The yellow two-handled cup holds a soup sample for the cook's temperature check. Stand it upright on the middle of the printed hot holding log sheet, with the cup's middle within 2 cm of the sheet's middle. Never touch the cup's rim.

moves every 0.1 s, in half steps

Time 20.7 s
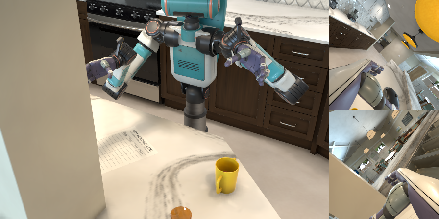C532 R431660566503509400400504497093t515490622i521603619m504605623r487605619l472601598e434720660 L558628510448510415415488551093t515510622i521397619m504395623r487394619l472399598e618679571

hold
L500504500
L500514497502500499500
L501530494505502496500
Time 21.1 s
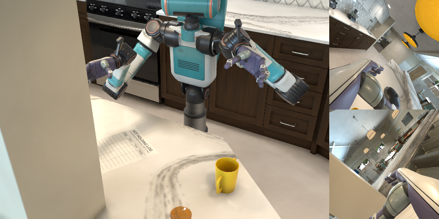C532 R431660566503509400400504497093t515490622i521603619m504605623r487605619l472601598e434720660 L558631510448511415415488551093t515510622i521397619m504395623r487394619l472399598e618679571

R501498502 L502546493507502492500
L504564492512502489500e531506525
L503582490516504485500e537502530
L503594490519506481500e537500533
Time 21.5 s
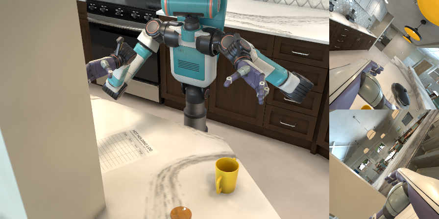C532 R431660566503509400400504497093t515490622i521603619m504605623r487605619l472601598e434720659 L558647508448524418415491552093t515510622i521397619m504395623r487394619l472399598e624681576

L504598495522506479500e535496531
L503602498525506477500e529492526
L504602499525506477500e524492522
L503604500525506477500e517496517
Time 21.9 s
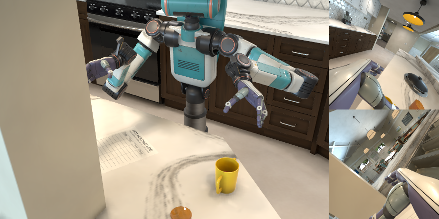C532 R431660566503509400400504497093t515490622i521603619m504605623r487605619l472601598e434720659 L559670507450547427416496555093t515510622i521397619m504395623r487394619l472399598e631680582

L504602502523506478500e512500513
L502598503520504480500e507504510
L501588504518504484500
L501574504513504488500
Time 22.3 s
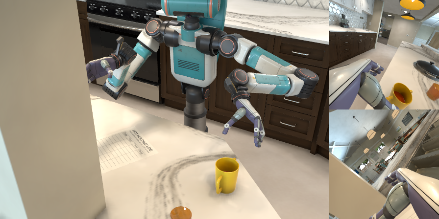C532 R431660566503509400400504497093t515490622i521603619m504605623r487605619l472601598e434720660 L560691508455563437418499557093t515510622i521397619m504395623r487394619l472399598e633680585

L501560504510502490500
L500542503
L497526500502500499500
L499514498
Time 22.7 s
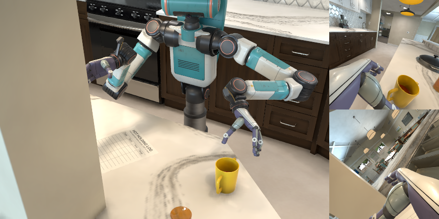C532 R431660566503509400400504497093t515490622i521603619m504605623r487605619l472601598e434720660 L559700508457567439418500558093t515510622i521397619m504395623r487394619l472399598e633684586

L500504500
hold
hold
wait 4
L498502497
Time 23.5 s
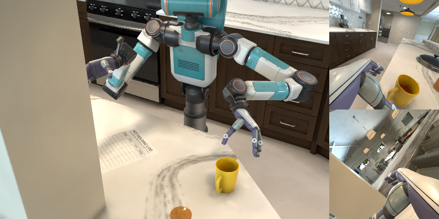C532 R431660566503509400400504497093t515490622i521603619m504605623r487605619l472601598e434720660 L559700508457567439418500558093t515510622i521397619m504395623r487394619l472399598e632684586

L493510490
L485522479
L477532469
L473540463
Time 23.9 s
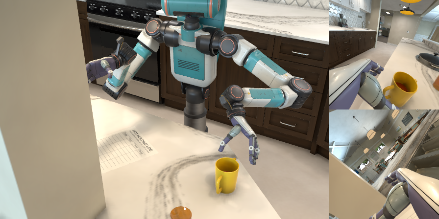C532 R431660566503509400400504497093t515490622i521603619m504605623r487605619l472601598e434720660 L556706503457567439418500558093t515510622i521397619m504395623r487394619l472398598e628691584

L470544460
L471542464
L475536469e468526487
L481528474e474518489
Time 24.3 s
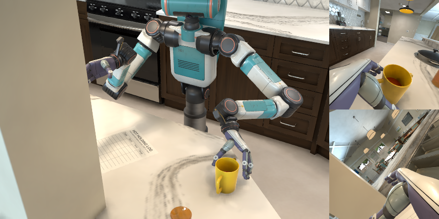C532 R431660566503509400400504497093t515490622i521603619m504605623r487605619l472601598e434720659 L550715495457567439418500558093t515510622i521397619m504395623r487394619l472398598e619700581

L487522480
L492514486
L494506492
L498504497
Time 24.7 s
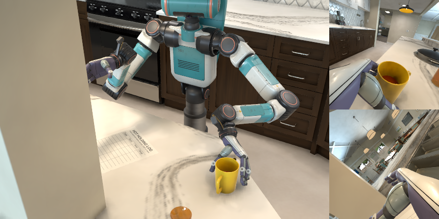C532 R431660566503509400400504497093t515490622i521603619m504605623r487605619l472601598e434720659 L548717492457567439418500558093t515510622i521397619m504395623r487394619l472398598e615703580

hold
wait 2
Lt500497500i500503501m500503500r500504500l500502501
Lt500495500i500504501m500505500r500505500l500503502
Lm500505500r500505500
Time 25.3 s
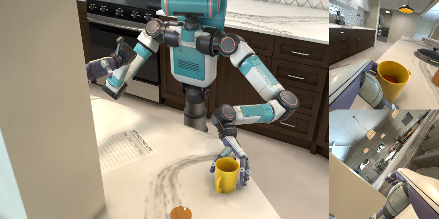C532 R431660566503509400400504497093t515490622i521603619m504605623r487605619l472601598e434720659 L548718492457567439418500558093t515507622i521399620m504397623r488398620l472400599e615703580

Lt500495500i500503501m500505500r500504500
Lt500495500i500501500m500505500r500505500l500503501
Lt500495500m500505500l500503502
Lt500495500i500501500m500505500r500504500
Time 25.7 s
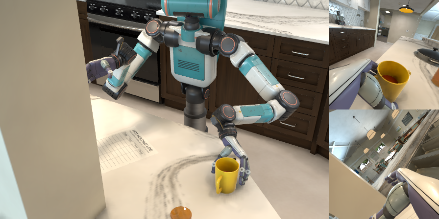C532 R431660566503509400400504497093t515490622i521603619m504605623r487605619l472601598e434720659 L548718492457567439418500558084t515501622i521401620m504404623r488403620l472403601e615703580

Lt500495500i500500501m500505500r500504500l500499500
Lt500496500i500503501m500505500r500504500l500501501
Lt500496500i500506502m500505500r500504500l501503502
Lt500497500i500501500m500505500r500504500
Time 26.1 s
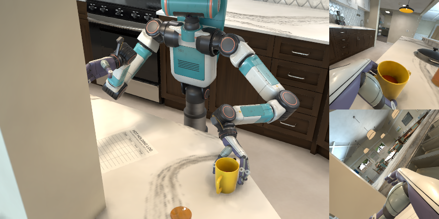C532 R431660566503509400400504497093t515490622i521603619m504605623r487605619l472601598e434720659 L548718492457567439418500558075t515497622i521404621m504409623r488408620l472405602e615703580

Lt500497500i500501500m500505500r500504500l500504502
Li500503501m500505500r500504500l500504502
Lt500498500i500503501m500505500r500504500l500504502
Lt500498500m500505500r500504500l500504501
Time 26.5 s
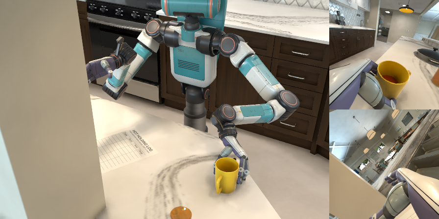C532 R431660566503509400400504497093t515490622i521603619m504605623r487605619l472601598e434720659 L548718492457567439418500558067t515494622i521407622m504415623r488413620l472410604e615703580

Lt500497500i500503501m500501500r500504500l500504501
Lt500502500i500505501m500499500r500505500
Lm500499500r500505500l500499500
Li500505501r500505500
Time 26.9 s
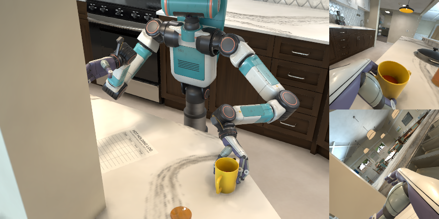C532 R431660566503509400400504497093t515490622i521603619m504605623r487605619l472601598e434720659 L548718492457567439418500558067t515495622i521411623m504415623r488418620l472413605e615703580

Lt500492500i500503501m500503500r499500500l500501501
Lt500482499i500506501m500505500r500498500l501504501
Lt501476497i500510501m500507499r500498500
L500494500i499511501
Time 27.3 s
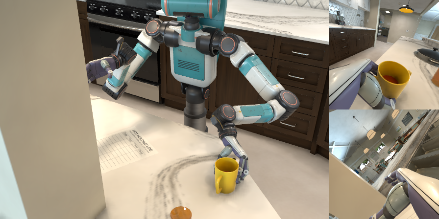C532 R431660566503509400400504497093t515490622i521603619m504605623r487605619l472601598e434720659 L548718492457567439418500558062t515492622i521412623m504417623r487418620l473416606e615703580

L500488500t501478497i499514501m500508499r500502500l500503501
L497476502t502478497
L492464506
L490462507
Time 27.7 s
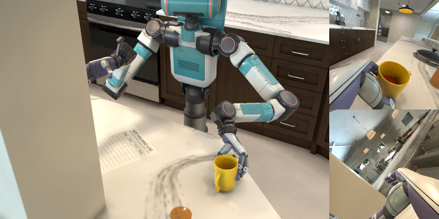C532 R431660566503509400400504497093t515490622i521603619m504605623r487605619l472601598e434720659 L547714493457567439418500558061t514492622i521413623m504418623r488420620l472418606e615702579

L490470507
L490482507
hold
hold
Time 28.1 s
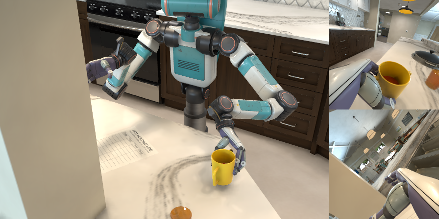C532 R431660566503509400400504497093t515490622i521603619m504605623r487605619l472601598e434720659 L545710494457567439418500558061t514491623i520413623m504418623r488420620l472419606e613702577

hold
L494498505500502500500
L483496510500506500500
L466494518500510500500
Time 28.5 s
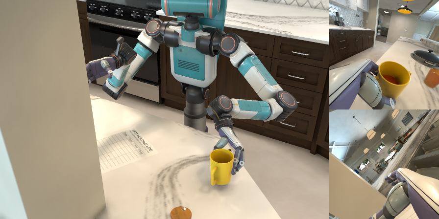C532 R431660566503509400400504497093t515490622i521603619m504605623r487605619l472601598e434720659 L543710495456567440420500559061t514491623i520413623m504418623r488420620l472419606e612702577

L452492526500516500500e488502494
L436492535500524500500e485502494
L425490540500530500500t504477496e482506493
L419492542500534500500e480508493
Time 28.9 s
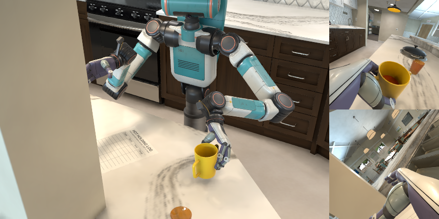C532 R431660566503509400400504497093t515490622i521603619m504605623r487605619l472601598e434720659 L530708502447567448430500572061t514491623i520413623m504418623r488420620l472419606e609703576

L418492541500536500500e482506493
L421492541498538501500e482504493
L426494538498538501500e484504495
L427496536501538502500e482502493
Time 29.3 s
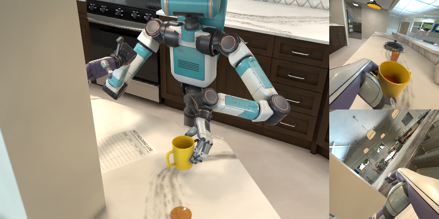C532 R431660566503509400400504497093t515490622i521603619m504605623r487605619l472601598e434720659 L512707511435567465453501588061t516491623i520413623m504418623r488420620l472419606e605705574

L427494536501538502500e481502491
L430496537500538500500e478502491
L429496535500536500500e474502489
L429498535500536500500t501478496e472500489
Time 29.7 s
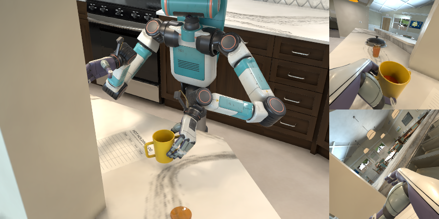C532 R431660566503509400400504497093t515490622i521603619m504605623r487605619l472601598e434720659 L496707519427567484479500598061t516491623i520413623m504418623r488420620l472419606e599705572

L426498538500538500500e469502488
L423498537498538501500e463502487
L421500538501538502500e456502488
L415502540501536502500e448502486
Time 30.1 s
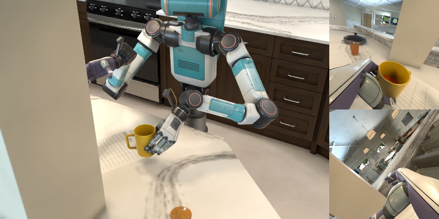C532 R431660566503509400400504497093t515490622i521603619m504605623r487605619l472601598e434720659 L479707528426567506508500600061t515491623i520413623m504418623r488420620l472419606e591706569

L412502543500536500500e440502487
L412508543500532500500e437502489
L417510542498526501500
L425514540498518501500
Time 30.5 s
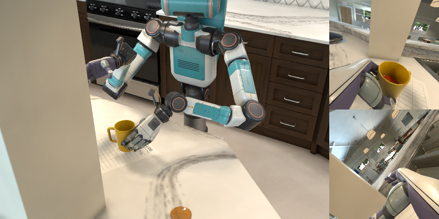C532 R431660566503509400400504497093t515490622i521603619m504605623r487605619l472601598e434720659 L459709538429567523531500595061t515491623i520413623m504418623r488420620l472419606e577706567

L438518534500508500500
L453524525
L470528517
L486524511
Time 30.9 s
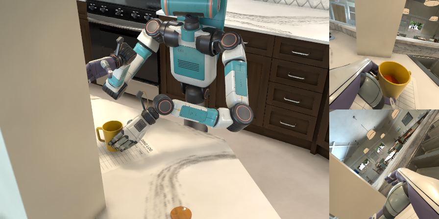C532 R431660566503509400400504497093t515490622i521603619m504605623r487605619l472601598e434720659 L449714543431567526535500594061t515491623i520413623m504418623r488420620l472419606e568710569

L495518504
L498510501
L500506500
hold
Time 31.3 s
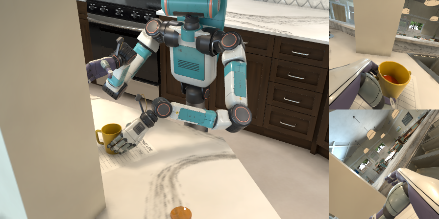C532 R431660566503509400400504497093t515490622i521603619m504605623r487605619l472601598e434720660 L448717544430567526535500594061t515491623i520413623m504418623r488420620l472419606e567711570

L503500500
hold
hold
Lt500483497i500510500m500505499
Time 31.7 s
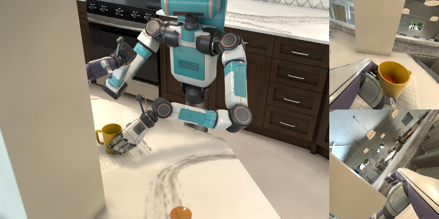C532 R431660566503509400400504497093t515490622i521603619m504605623r487605619l472601598e434720660 L448718544430567526535500594061t515491623i520413623m504418623r488420620l472419606e567711570

Lt500494500i500503501m500502500
Lt500501500i500499500m500499500
Lr500499500l500499500
Lt500501500i500499500m500499500r500498500l500498500
